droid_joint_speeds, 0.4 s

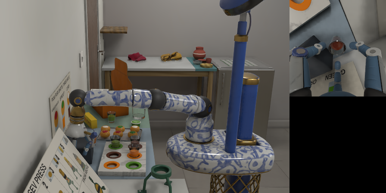R joints -45 70 -69 41 61 87 -22, 649 276 83, 9 0 -100, 87 49 8, 68, tips 0 -42 146, 36 21 147, -36 21 147. Torso joints 573. Base. Camera 418 1578 747, -5 -95 -30, -100 4 1

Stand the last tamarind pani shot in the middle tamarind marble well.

[-0.05, 0.05, 0.05, 0.13, 0.00, -0.13, -0.05, 0.59, 0.000, 0.011, 0.000, -0.010, -0.006, 0.000, 0.014, -0.005, 0.000, 0.000, 0.000, 0.000, 0.000]
